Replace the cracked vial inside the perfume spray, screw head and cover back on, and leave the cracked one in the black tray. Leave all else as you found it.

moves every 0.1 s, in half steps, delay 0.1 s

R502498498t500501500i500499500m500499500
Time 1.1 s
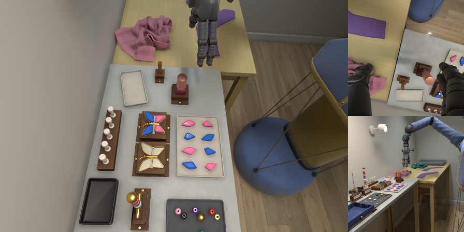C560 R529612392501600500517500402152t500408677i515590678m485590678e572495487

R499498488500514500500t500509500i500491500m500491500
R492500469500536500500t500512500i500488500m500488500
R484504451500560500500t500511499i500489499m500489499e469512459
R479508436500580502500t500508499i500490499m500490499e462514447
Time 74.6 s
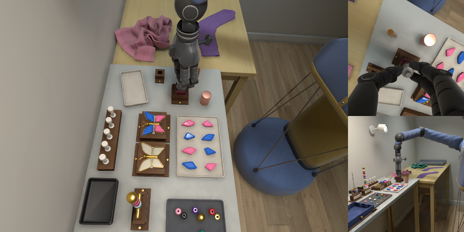C560 R516632367501600497528497404013t500482676i515516677m485519678e547526469

R504500498498594500500e497518508
R504500498498590500500
R504500496500588500500e502488496
R504500496500590500500e505478490
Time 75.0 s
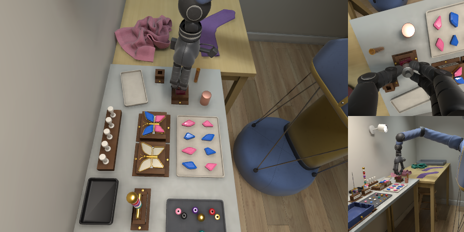C560 R516632367499600497454497411013t500482676i515516677m485519677e548526469

R504498494500594500500
R504500496500588500500e501490492
R502500498500576500500t500525488i500483493e511454483
R502498496500550500500t500512495i500492497m500489496e516448481
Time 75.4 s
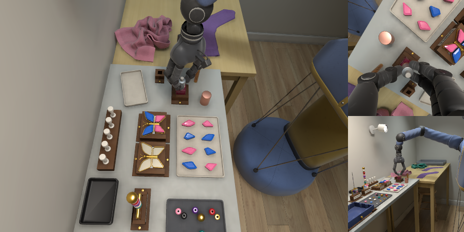C560 R517632366498600499410497457013t500482676i515516677m485519677e549520467

R502498498t500499500i500501500m500500501
R502498500500500500500t500499500i500502500m500502500
R502500500500492500500t500498500i500503500m500503500
R500498500500474500500t500497500i500504500m500504500
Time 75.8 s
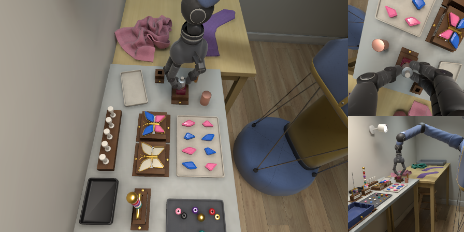C560 R517632366498600499404497471017t500479676i515518677m485520678e550517465

R500498500500446500500t500494500i500507500m500506500e504494502
R500496500500424500500t500493500i500507501
R502496500500410500500t500495500m500502500e506484498
R500496502502404500500t500498500
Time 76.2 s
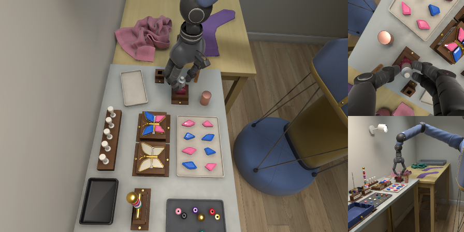C560 R516633366498600498420497440029t500474676i515524677m485526678e551515466

R500496500502400500500
R500498500500400500500e507484493
R498496498500402500500
R498496498502402500500e507478487
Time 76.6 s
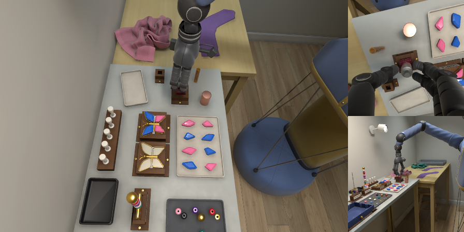C560 R516633367500600498480498402032t500472676i515526678m485526678e553511465

R500496498502402500500
R500496498502402500500e507478485
R500498496500402500500
R500498498500402500500e508476479
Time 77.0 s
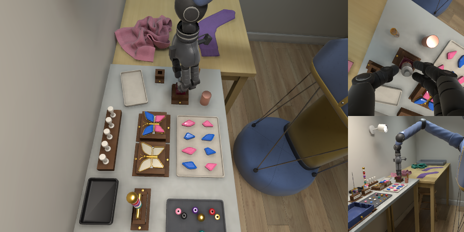C560 R515632366501600498549498413032t500472676i515526678m485526678e554505461

R500496498500400502500
R500496496500400502500e510472477
R502498496502400500500
R502496496502400500500
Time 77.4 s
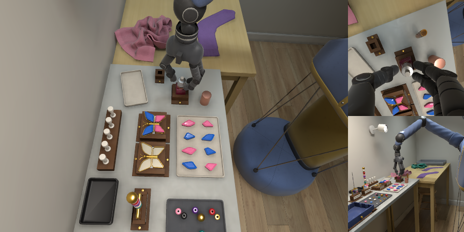C560 R515632366502600499597498477032t500472676i515526678m485526678e557498455

R502496496500398502500e512474477
R502496496500398502500
R504496496500396500500i500499500e514472475
R506498496500396500500t500506499i500495499m500495499
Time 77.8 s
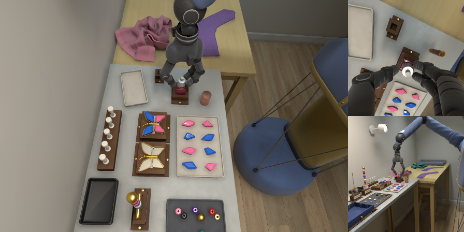C560 R515632365501600501587499549032t500472676i515526678m485526678e560491450

R504496498500396500500t500499500i500499500m500499500e516474477
R504496498500398500500t500507498i500494498m500494498
R504496498500398500500t500499500i500500501m500500501e516474475
R504498498500398500500t500506499i500496499m500496499
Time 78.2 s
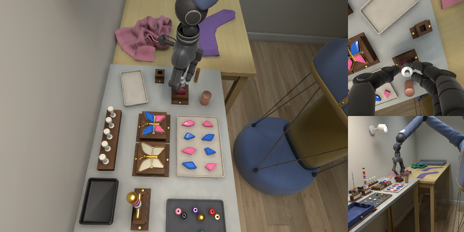C560 R516632365501600501538499593027t500474676i515523678m485524677e563486446

R504496498500396500500t500498502i500503501m500502501e518474475
R506498500500396500500
R504496500498398500500t500499501i500499501m500499501
R504496500498416500500t500505500i500496500m500496500e502496496
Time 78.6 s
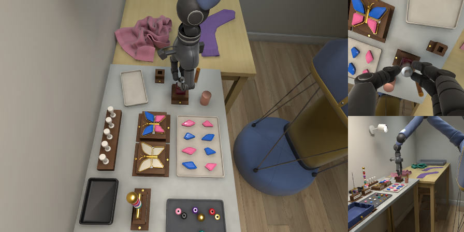C560 R516632365500600501464499593025t500475676i515523678m485523678e568480440

R504496500500438500500i500495500e487516517
R502498500500464500500t500505500i500495500m500495500e482524521
Rt500501500i500499500m500501500
Rt500509497i500494498m500494498
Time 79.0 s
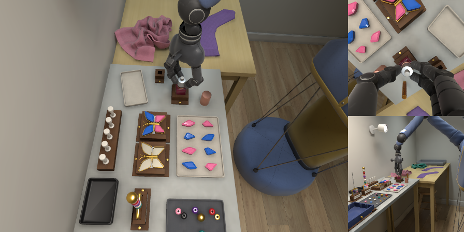C560 R516632365500600500425500566019t500478677i515520678m485520678e567481442

Rt500520491i500487494m500487494
Rt500529486i500479491m500479491
R502498498500514500500m500479491e480526520
R502496498500534500500m500478491e464552543
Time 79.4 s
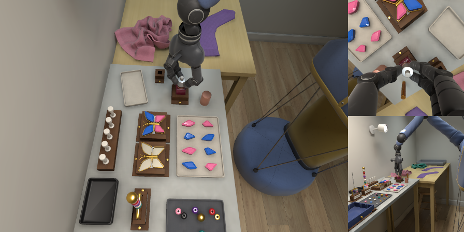C560 R516632365500600500424500565014t500481676i515518677m485519677e567481442

R500498498500562500500
R500498498500586500500
R502496496500598500500
R502496496500600500500
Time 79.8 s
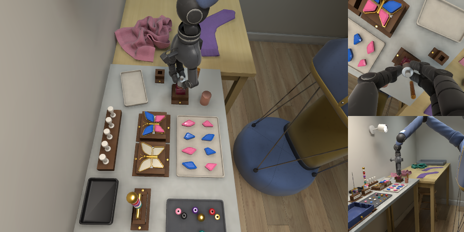C560 R516632365500600500457500590014t500482676i515517677m485519677e561490450

R500498498500602500500
R498498498500602502500e483534515
R500498498500602502500
R500496498500602500500
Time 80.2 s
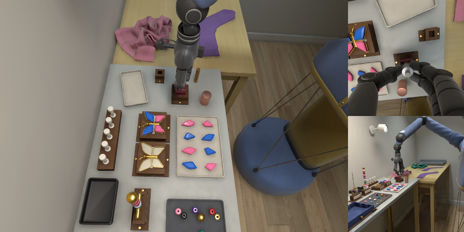C560 R516632365500600500539500592014t500482676i515517677m485519677e557498456

R500498500500602500500e485530515
R500498500500600500500
R502498498500600500500
R502498500500602500500e487530515
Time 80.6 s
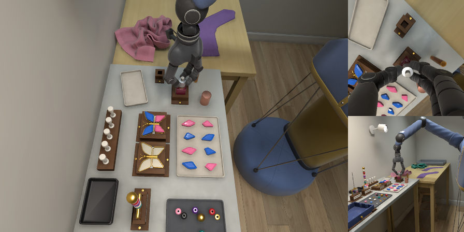C560 R515632366500600500587500550014t500482676i515517677m485519677e555503458

R502498500500602502500
R502498500500602502500e489526513
R502498500500602500500
R502498500500600500500
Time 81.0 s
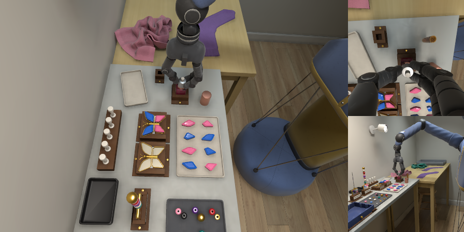C560 R515632366500600500595500469014t500482676i515517677m485519677e552510462

R504498500500598500500e491526511
R504496500500598500500
R504496498500598502500
R504498498500598502500e491524507
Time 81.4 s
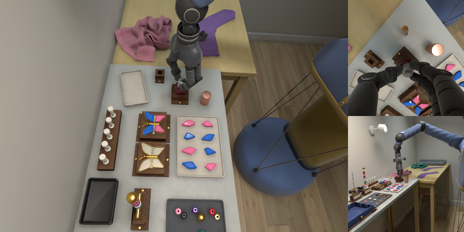C560 R516632366500600500550500414014t500482676i515517677m485519677e550515464

R506498498500598500500
R504496498500596500500
R504498498500596500500e492524505
R504498498500598500500
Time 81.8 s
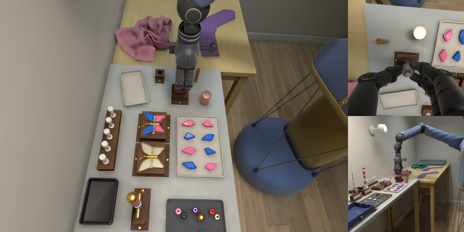C560 R516632367500600500490500400014t500482676i515517677m485519677e549518465

R504498498500598500500e494518505
R504498496500596500500
R504498496500594500500e494518505
R504498496500582500500e500496498
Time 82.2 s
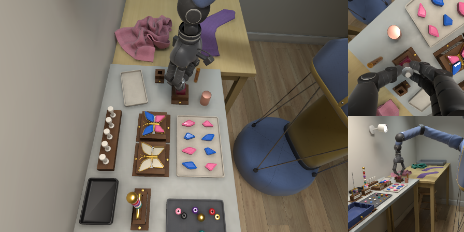C560 R517633366500600500422500437014t500482676i515517677m485519677e548523466

R502496498500564500500t500521491i500485494m500482493e511468491
R502496498500536500500t500508497i500494498m500493498
Rt500499500i500501500m500501500e504490498
R502498498500496500500t500498500i500502500m500502500
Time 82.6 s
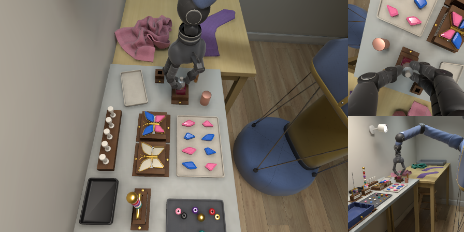C560 R517632366500600500404500472015t500481676i515518677m485519678e549518465

R502498498500488500500t500498500i500503500m500503500
R502498498500466500500t500497500i500504500m500504500
R502498500500438500500t500494500i500507500m500506500
R502498500500418500500t500493500m500504500e506484496
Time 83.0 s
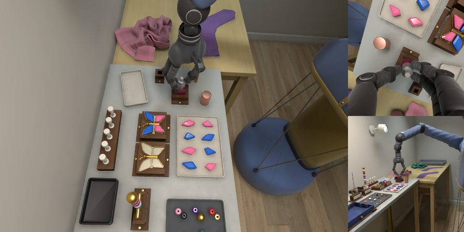C560 R516633366500600500408500461021t500478676i515521677m485523678e550517464

R502496500500406500500t500496500
R500494500500402500500e509478493
R500498500500402500500
R500498500500402502500e507480491
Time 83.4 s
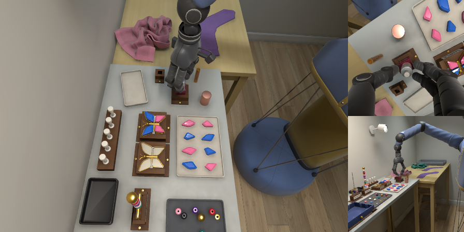C560 R516632366501600500451500413032t500472676i515526677m485526678e551513463

R500496500500400502500
R500496498502400500500
R500498498502402500500e507480485
R500496498500402500500
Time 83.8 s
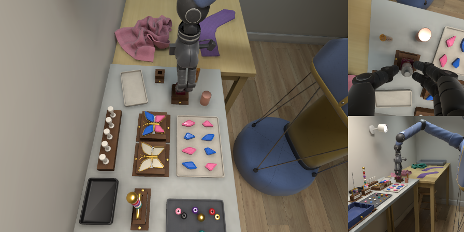C560 R516633366500600500531500405032t500472676i515526677m485526678e554506460

R500496498500400500500e509476487
R500498498500400500500
R500496496500402500500e509476483
R502498496500402500500
